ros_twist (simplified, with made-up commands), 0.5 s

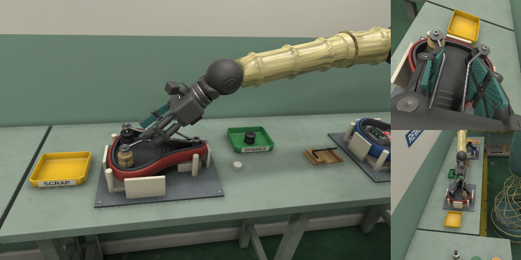R 646 308 123, 10 76 -64, 99 -14 -1, 48. Camera 87 383 511, 78 -27 -56, -30 -95 5

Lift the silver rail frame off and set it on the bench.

twist: {linear: {x: -0.012, y: -0.043, z: 0.087}, angular: {x: -0.01, y: 0.02, z: 0.00}}
gripper: {position: 0.039}
